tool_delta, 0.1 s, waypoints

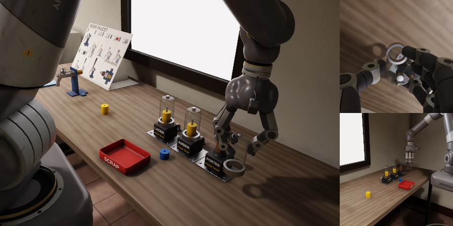R 194 338 550, -2 100 -1, -96 -1 29, 42, tips 0 -30 175, 30 18 177, 0 36 179, -30 15 175. Camera 485, 3 43 90, 100 -6 0

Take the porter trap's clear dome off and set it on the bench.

R522490540502499501486t500520493i500493498m500478494r500498499
